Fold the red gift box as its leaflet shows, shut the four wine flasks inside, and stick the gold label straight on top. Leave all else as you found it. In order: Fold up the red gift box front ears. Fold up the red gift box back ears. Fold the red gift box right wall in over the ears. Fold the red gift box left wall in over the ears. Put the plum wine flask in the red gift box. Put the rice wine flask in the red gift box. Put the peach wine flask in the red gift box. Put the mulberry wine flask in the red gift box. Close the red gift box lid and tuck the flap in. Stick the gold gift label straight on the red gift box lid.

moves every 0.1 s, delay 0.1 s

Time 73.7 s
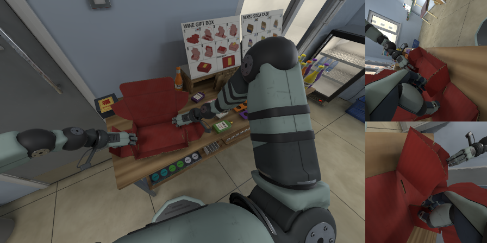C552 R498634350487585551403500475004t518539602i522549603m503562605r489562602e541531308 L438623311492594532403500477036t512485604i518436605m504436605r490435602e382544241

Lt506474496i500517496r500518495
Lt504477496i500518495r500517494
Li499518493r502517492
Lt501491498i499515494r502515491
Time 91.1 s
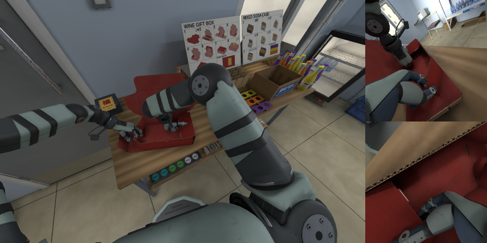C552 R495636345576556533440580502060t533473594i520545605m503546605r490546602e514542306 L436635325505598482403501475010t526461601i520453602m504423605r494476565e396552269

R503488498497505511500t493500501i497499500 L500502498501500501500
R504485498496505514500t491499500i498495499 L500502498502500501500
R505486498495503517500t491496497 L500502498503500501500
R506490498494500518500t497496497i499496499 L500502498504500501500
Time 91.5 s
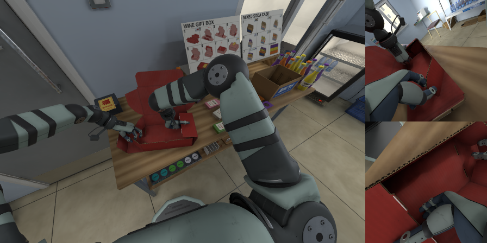C552 R496632345570567526430571504061t528474595i518549607m503546605r490546602e524537307 L436635325505599484403501475010t526461601i520452602m504423605r494476565e395552268

R506493498494497518500t502497497 L500502498504500501500
R506495498493496518500t504500500 L500501498505500501500
R506496498493497518500t502503502 L500501498506500501500
R506496498494498518500t500506505 L500501497507500501500
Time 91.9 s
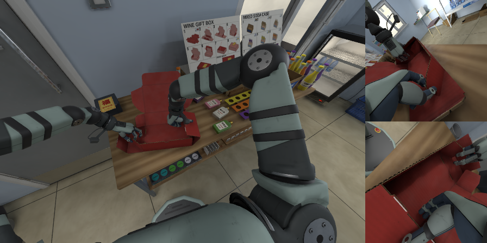C552 R497630344552583521416554498063t525470592i518546606m503546605r490546602e543535310 L436634324504599489403501475010t525461601i520452602m504423605r494476565e393551266

R506496498494498518500t498508506 L500502497507500502500e493503493
R506497498493498518500t498508505 L500502497507500502500
R505500498493498518500t495507503e539521503 L500502498506500501500
R505503499493498518500t494505502e536525503 L500502498506501501500
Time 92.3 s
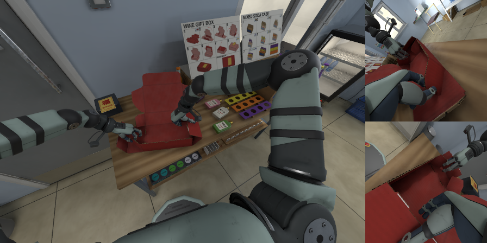C552 R499628343525596513404527490059t525474596i517545606m503546605r490546602e562539312 L436634324502600501403502475010t525460601i520452602m504423605r494476565e390551263

R504505500493498518500t498503502e533527502 L500502498505501501500
R503505501493499519500t503499500 L500502498504500501500
R503503500494499519500t504498500 L499502498503500501500
R504506499494499517500t498500500 L499502498503500501500
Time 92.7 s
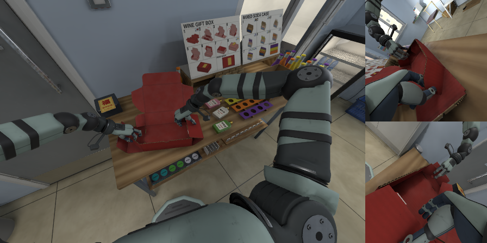C552 R499627343500600504401501487059t525474596i517545606m503546605r490546602e576548311 L436634324502600508403503475010t525460601i520452602m504423605r494476565e389551260

R503508499495499514500t494502500
R501508499496500511500t493504501
Rt500506504 L499502499501500500500
Rt509505504
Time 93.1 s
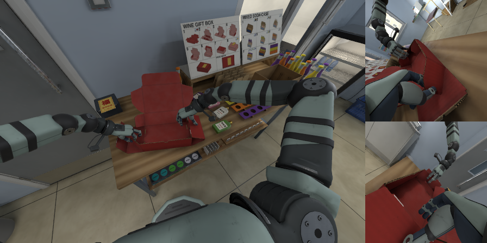C552 R500627343484599499402484486062t525471592i517545606m503546605r490546602e582555311 L435634325501599511403503475010t524460601i520452602m504423605r494476565e388551259

Rt511504503
Rt502504502
Rt490500499
Rt490497497
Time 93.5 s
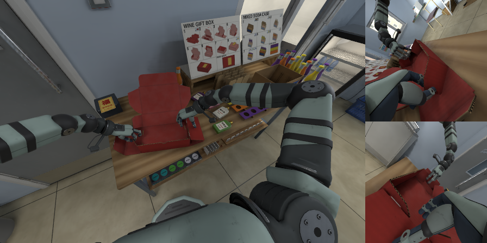C552 R500629343480598498403480487056t529477597i517545606m503546605r490546602e583556310 L436634324501599511403504475010t523460601i521451603m504423605r494476565e388550259

R500500499500500502500t498496497
R502499499500499504500t508497498
R505498499499499507500t510498498
R508497499498499511500t505499499
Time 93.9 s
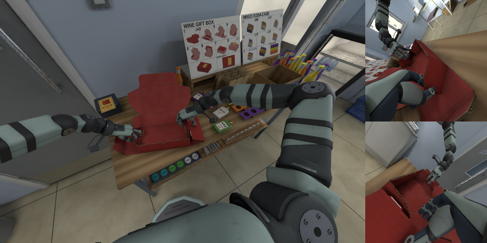C552 R500629342477597497404477486060t524473594i517545606m503546605r490546602e585557310 L436634324501599511403504475010t523460601i521451603m504423605r494476565e388550259

R511495500498499514500t499500500
R513493500497499516500t497501501
R514491500497500517500t497502502
R516490501497500517500t498502502
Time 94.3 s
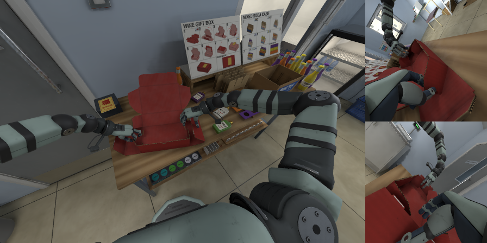C552 R503627342463593495408463486061t529472593i517545606m503546605r490546602e591563307 L436634324501599511403504475010t523460601i521451603m504423605r494476565e388550259

R517485502498500516500t499503502
R517478502498500515500t498504503
R512471501499500511500t498504503
R505466499500500503500t498499500 L500502498
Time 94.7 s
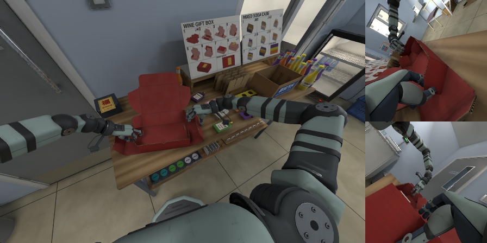C552 R509620343440580491421440488057t527476596i517545606m503546605r490546602e599569301 L436634324501599511403504475010t523460601i521451603m504423605r494476565e388550259

R497465498501499496500t503496498
R492469497501500490500t505496497
R491477497501500488500t505496497
R493485497501500491500t503496497
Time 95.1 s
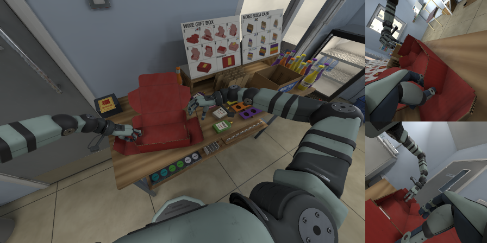C552 R510607343443582492419442488057t528476597i517545606m503546605r490546602e600563299 L436634324501599511403504475010t523460601i521451603m504423605r494476565e388550259

R497492498501500495500
R499497499
hold
hold
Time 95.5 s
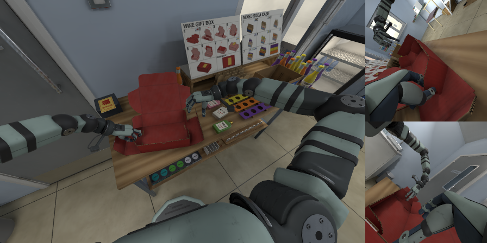C552 R508603343450586493415450487060t531473594i517545606m503546605r490546602e599559299 L436634324501599511403504475010t523460601i521451603m504423605r494476565e388550259

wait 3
R500499499
hold
hold
R500499498 Lt499492496i498508496
Lt500501500i500501500
Li500499500m500499500
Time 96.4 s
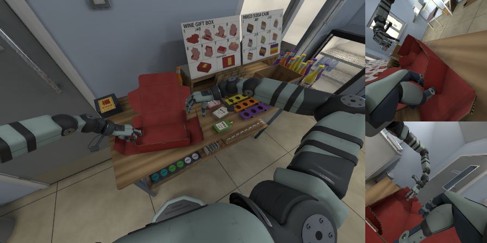C552 R508603343450586493415450487060t531473594i517545606m503546605r490546602e599559299 L436634324501599511403504475010t523460601i520451603m504423605r494476565e388550259

Lr500499501
Lt499500500i500499500m500498500
Lt498502500i500499500m500498500r499498504
Lt494512502i501490502m500495500r497485523
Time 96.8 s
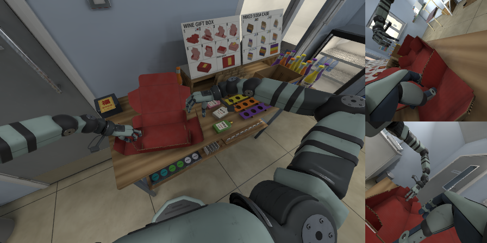C552 R508603343450586493415450487060t531473594i517545606m503546605r490546602e599559299 L436634324501599511403504475014t524462602i521449603m504423605r494476565e388551259

Lt492522502i499484502m500492500r496471531
R500499499 Lt492526502i499482502m500490500r497466527
Ri500502500 Lt494523501i498485501r499468515
Rt496503502i501512502m500506501r500502501 Lt496517500i498488500r500476506
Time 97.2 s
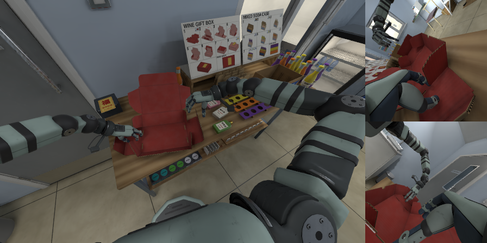C552 R508602343450586493415450487060t531473594i517545606m503546605r490546602e599559299 L436635324501599511403504475044t517481604i520434605m503414605r490451596e388551259

Rt491508506i501524503m500520503r499511503 Lt498514500i498490500r500480502
Rt486513508i500533501m500531503r499523504 Lt499512500i498491500r500485501
Rt486514507i499526498m500532500r500535501 Lt500511500i499489499r500487500
Rt490510504i499517497m500526497r501534497 Lt500509499i500491499r500489500
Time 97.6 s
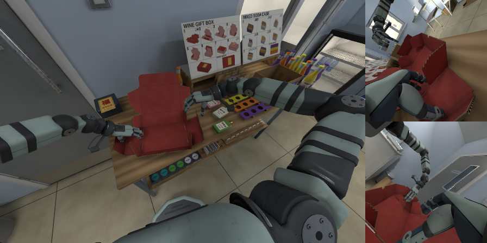C552 R508602343450586493415450487074t523480599i518568609m503563608r489557605e599559299 L436634324501599511403504475073t513501605i518420606m503411605r490422602e388551259

Ri500512497r501522496 Lt500506499r500492500
Lt500504499
Lr500498500
Rt500507501i500498500m500498499r500498500 L500497499500501500500
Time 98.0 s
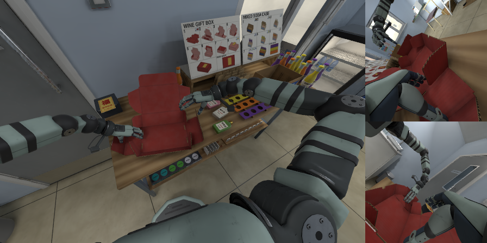C552 R508602343450586493415450487081t513490603i518586605m503588606r490589603e599559299 L436634324501599511403504475081t513509604i518412605m503411605r490411602e388551259

R499500500501500499500t500510501i500493501m500494500r500494500 L500490499500502501500
R499500500502500498500t500512501i500490501m500491500r500491500 L500478499501503501500
R499500501503501497500t500511500i500492499m500490500r500490500 L501464498502504502500
R499500502504501496500t500511500m500489500r500489500e496498503 L504457499501504502500
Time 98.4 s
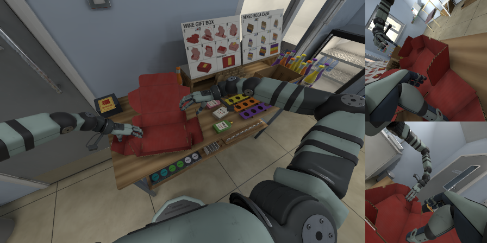C552 R508603343451587494414451486070t513499605i517580607m503584605r490584602e599558299 L436630324500599512403503478081t513511603i518412605m503411605r490410602e388548258

R498501503506501495500t500512500i500496499m500489500r500489500 L512459502500502500500
R497502505507502494500t500507500i500494500m500489500r500489500 L521469505498497497500
R496502506508502493500t500506500i500491500m500489500r500489500 L532483509496491495500
R496503506508502492500i500489500m500495500r500495500 L539494512495487493500
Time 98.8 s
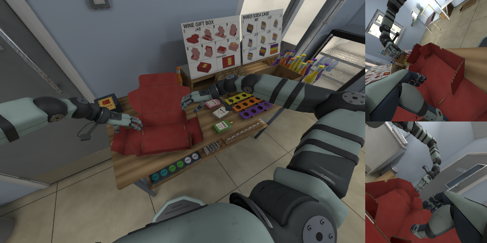C552 R508603345456590500411457485050t513511605i517574605m503572605r490572602e597556300 L439616325500599513402502480081t513511603i518412605m503411605r490410602e391540256

R497503506508502492500t500503500i500495500m500495500r500495500 L543501513494485492500
R497502506508502492500t500503500i500495500 L543506512494484493500
R497502506508502493500t500508499i500496499m500496499 L540514510496484496500e513513524
R496502506508502493500t500499500i500499500m500499500 L535523508497484499500
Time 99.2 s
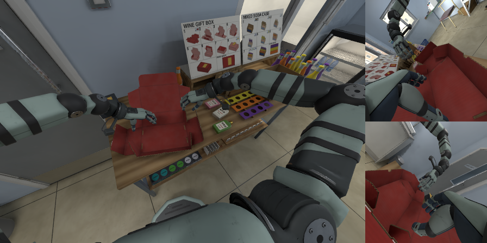C552 R507605349468594513406471483035t513515605i517563605m503563605r490563602e594551301 L458614330508600504409509459081t513511603i518412605m504411605r490410602e396542264

R496503505508502492500t499500500i501500500 L529533507497483503500
R496502505508502492500i500501500 L524538505497484506500
R497503506508502493500 L518539503498487507500
R497503506508502493500 L512534502499491505500
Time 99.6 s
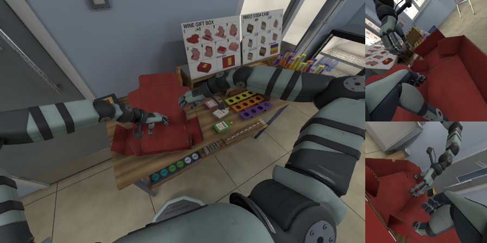C552 R505607352479595524403483483032t512517604i518562605m503562605r490562602e590547302 L471627334504600500421503438081t513511603i518412605m504411605r490410602e405547274

R496502505507502493500 L506528501499495503500
R496501504507502493500 L502523500
R496501503506502495500 L500520499
R498501502505501496500 L499517498501500500500
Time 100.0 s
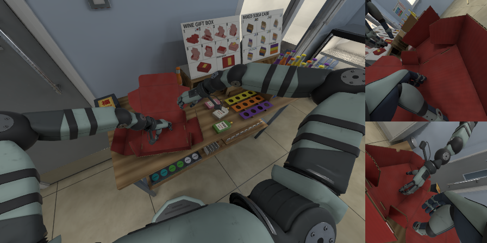C552 R504608355490593534401495484032t512517604i517562605m503562605r490562602e586543303 L474640334499600499427498431081t513511603i518412605m504411605r490410602e411552280

R499501501 L498516497
R499502502501500498500 L498517498
L498516498t500499500i500498499m500499502
hold
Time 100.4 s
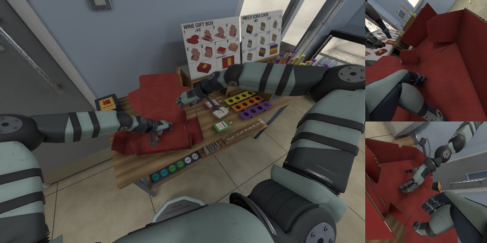C552 R504609357494592539401500485032t512517604i517562605m503562605r490562602e584542305 L475642336501600503427502431081t512512603i518412605m504412604r490410602e410555282

Lt500497501m499497503
Lt500496502i500496499m499496503
Lt500495502
hold
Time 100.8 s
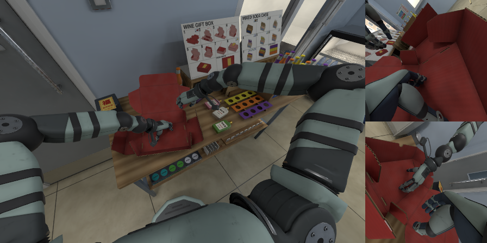C552 R504609357494592539401500485032t512517604i517562605m503562605r490562602e584542305 L475642337501600503427503431081t512513602i518413605m504413604r490410602e410555282

R501500503 Lt500495502i500499500m499495502
Li500501501m499494502
hold
Lt500495501m499493501
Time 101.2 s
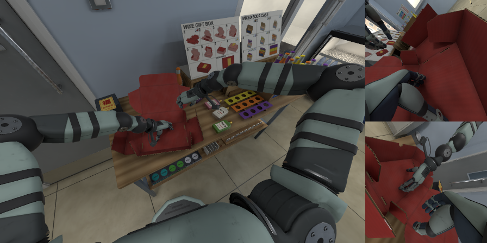C552 R504609358494592539401500485032t512517604i517562605m503562605r490562602e584542305 L475641337501600503427503431081t513512603i518410604m504413605r490410602e410555282

R500501502 Lt500495502
Lm498493501
R498501502 L496517497495500503500t501494502m498492501
R494500502500499500500 L492517497495499503500
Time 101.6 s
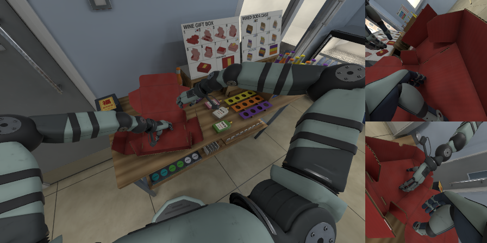C552 R504609358494592539401500485032t512517604i517562605m503562605r490562602e584542305 L475641337502600503427503431081t513511603i518411604m504412605r490410602e410555283

R489500504500498500500 L488517497495498503500m498492500
R485501505500496500500 L484517498496496503500t500496501
R483501507500495500500 L481517499496495503500m496494499e495508499
R482500507500495500500 L479517498497495502500t497499500m497499500
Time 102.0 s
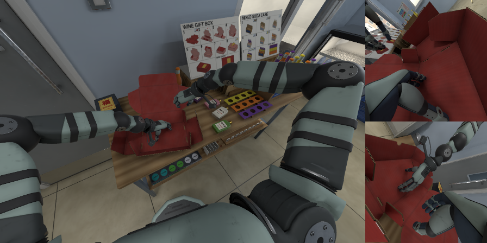C552 R501609359493592539401500483032t512517604i517562605m503562605r490562602e579541307 L473641336501600502429502430081t515508604i518411604m504405606r490410602e409554282

R484499506500495500500 L480517498499495501500t494500500m497503501
R489499507500496500500 L485517499500495501500t491502499m498506501
R494500507500497500500 L489517499500496501500t490503498m498507501
R497500505500497500500 Lt489503498m498509502
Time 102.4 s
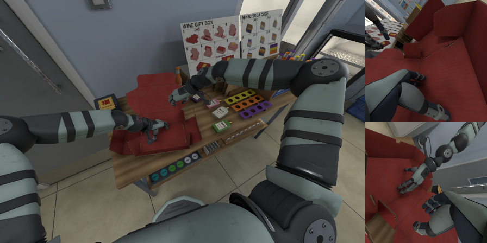C552 R494608361490592538403500476032t512517604i517562605m503562605r490562602e573541310 L468641337499600500434499425081t520506605i518411604m503399604r490410602e407554280

R497500503 L490516498499498500500t488502498i499500500m498510502
Lt489500499m498512503
Lt489498500m497514504
L492515497499500502500t490496500m498516503
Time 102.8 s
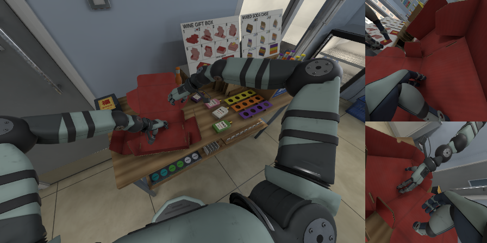C552 R494608363489592538404500473032t512517604i517562605m503562605r490562602e572542310 L468641338500600500437500422081t514512602i518411604m504400603r490410602e407554280

Lt493494501m498518504
L493515496t495492502m499520504
Lt495490502m499521503
Lt496489503m499523503
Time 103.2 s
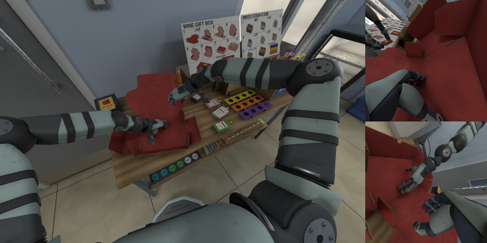C552 R494608363489592538404500473032t512517604i517562605m503562605r490562602e572542310 L468642338500600502437501423081t510514601i518411604m503402603r490410602e407555280

R497501499 Lt497487503m500524503
Lt497486503m500524503
Lt498486503i500500499m501525503
Lm501525503
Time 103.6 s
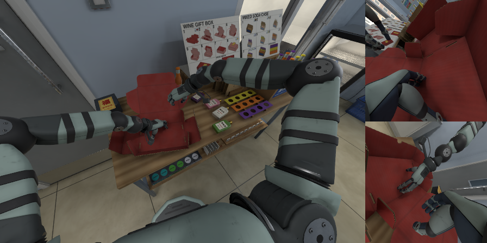C552 R493608363489592538404500473032t512517604i517562605m503562605r490562602e572542310 L468641338500600502437502423081t510513602i518411604m502405603r490410602e407555280

Li500501500m501526503
R500501500 Lt498486503
R505504497500503500500 Lt499487503i500500501m500526503
R510510494500506500500 L494516493t499488503i500499500m500526502
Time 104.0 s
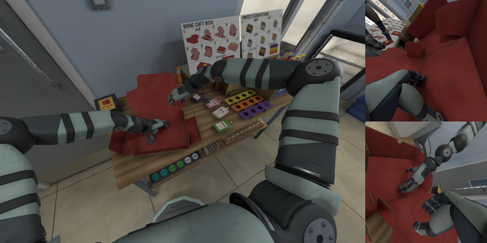C552 R494609362489592538404500473032t512517604i517562605m503562605r490562602e572542310 L468641338500600502437502422081t511512602i518412604m503407604r490410602e407555280

R515516491500508500500 Lm500526503
R517521490500509500500e520511496 L494516492t500490502m501526502
R512522493500506500500e514513500 L494517491m501526502
R504521497 L494517491t501491502m501526502
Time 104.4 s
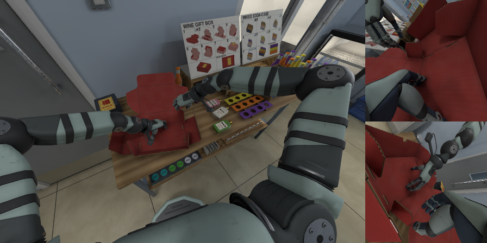C552 R500616359494592539401500485032t512517604i517562605m503562605r490562602e579544308 L468641338501600503437503422081t510511602i517414605m502410605r490410602e406555280

R499519500 L495517491t501493502
R498517501 L495517491t502494501m502526502
R499512501 L495518490t503495501
R499507500500501500500 L495518489
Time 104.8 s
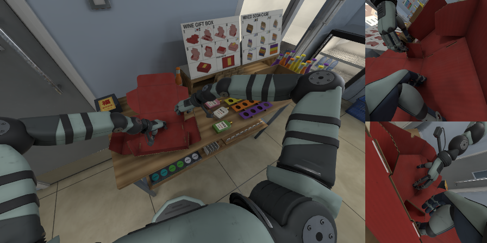C552 R501624358494592539401500485032t512517604i517562605m503562605r490562602e580548310 L468641337500600503437503422081t509510603i517414605m502411605r490410602e406554279

Lt504495501
Lt505496501
Lt506496501m503524501
Lt507496501
Lt507496501
Lt508496501
Lt508497501
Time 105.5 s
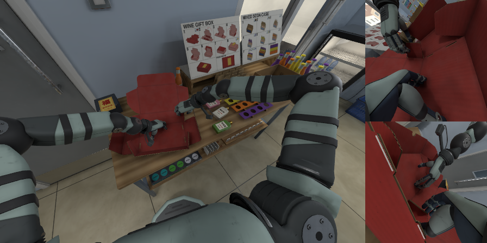C552 R501625358494592539401500486032t512517604i517562605m503562605r490562602e580549310 L468641337500600503437503422081t510509602i517414605m504412605r490410602e406554279

Lt509497501m502523501
hold
R500499499 Lt510497501m502522501
Lm501521501
hold
Rt506510500i500490500 Lt511496501
Rt507525497i501484497 Lm501520502
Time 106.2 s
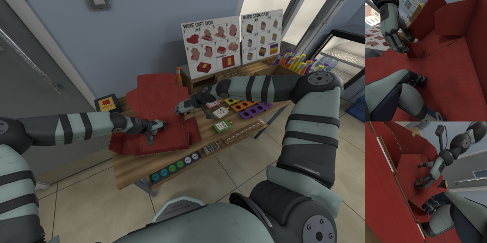C552 R501625358494592539401500486032t512517604i517562605m503562605r490562602e580549310 L468641337500600503437503422081t511510602i517414605m504412605r490410602e406554279

Ri500483496
Ri499483494 Lt511497501m501519502
Rt501509497i499485493 Lt511497501
R499500500t502513494i499484492
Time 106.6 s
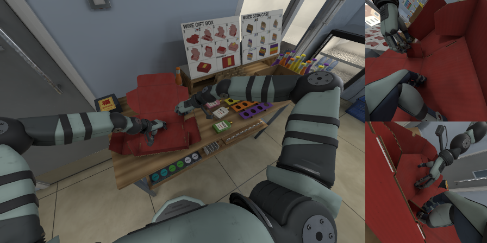C552 R501625358494592539401500486006t518536603i518547603m503562605r490562602e580549310 L468641337500600503437503423081t511509603i517413605m504412605r490410602e406554279

Rt503519490 Lt510496501m501519502
Rt502525486 Lt510496501m501518502
Rt502528483
Rt502530480
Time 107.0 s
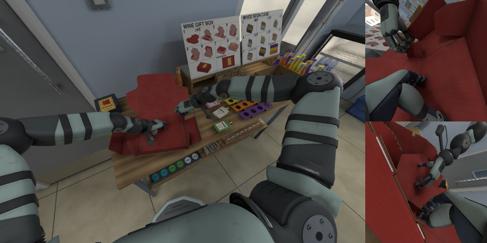C552 R501625358494592539401500486005t518536603i517546602m503562605r490562602e580549310 L468641337500600503437503423081t514510603i517413605m504412605r490410602e406554279

Lm501517502
hold
hold
R498500498 Lm501516502
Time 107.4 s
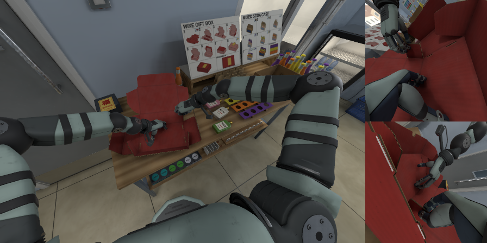C552 R501625358494592539401500486003t517540601i517550603m503562605r490562602e580549310 L468641337500600503437503423081t514510603i517413605m504412605r490410602e406554279

R497500497
R498500495501500500500
R500501493502500500500
R501501492502500500500 Lt507496500m501515502
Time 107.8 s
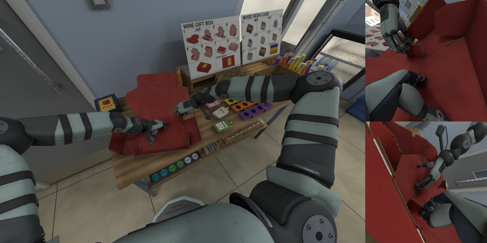C552 R500625357494592539401500486003t517541601i517550603m503562605r490562602e580549310 L468641337500600503437503423081t515510603i517413605m504412605r490410602e406554279

R501502490502500500500
R502503489503500500500
R502505489503500500500 Lt505496501
R501506489503500500500 Lt504497500m501515502
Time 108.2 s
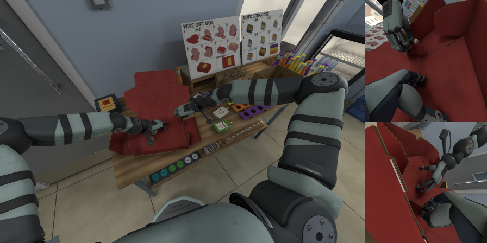C552 R501626354494590543401500486003t517541601i516550604m503562605r490562602e583549308 L468641337500600503437503423081t514509603i517412605m503411605r490410602e406554279

R501507489503500500500 Lt506496501
R502508489503500500500 Lt502497501
R502508490502500500500 Lt504497501m502514503
R501509491502500500500 Lt499497500
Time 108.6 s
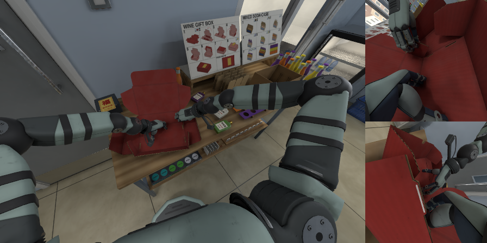C552 R502628350493588547401500486002t517541601i516551604m503562605r490562602e585551308 L468641337500600503437503422081t513509603i517412605m503411605r490410602e406554279

R501510492502500500500 Lt503497500
R501510493502500500500
R501511494502500500500
R501510496502500500500
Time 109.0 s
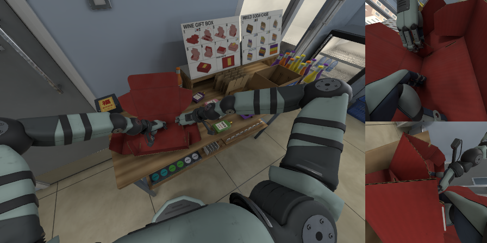C552 R502631346492586550401499486002t517542600i516552604m503562605r490562602e587553308 L468641337500600504437503422081t512508602i517412605m503410605r490410602e406554279

R501508497
R501507499501500499500 Lt503498501
R500506499 Lm503514502
hold
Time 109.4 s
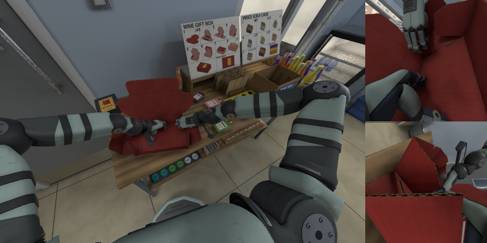C552 R502633345492585553401499486001t517543600i516552604m503562605r490562602e587554308 L468641337501600504437503422081t512508602i517412605m503411605r490410602e406555280

Lt500498500
Lt500498500
Lt504498500
L497517492t502493504i500502501m502510502r500501500
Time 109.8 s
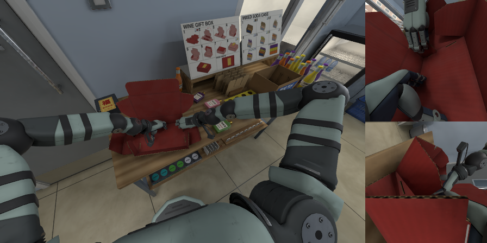C552 R502634345492584553401500485001t517543600i516552604m503562605r490562602e587554308 L468641337501600504438503422081t512508602i517412605m503411605r490410602e406555280

R500505501 L498514492495503502500t501491503i500505500m501507500r500505500
R500507501 L500509492495505502500t500488502i500508500m500509500r500508500
R500508501 L503499494496507501500t500486501i500509500m501512500r500510500
R501509501t503498501 L506486497498510501500t501486500i500510500m501514501r500510500
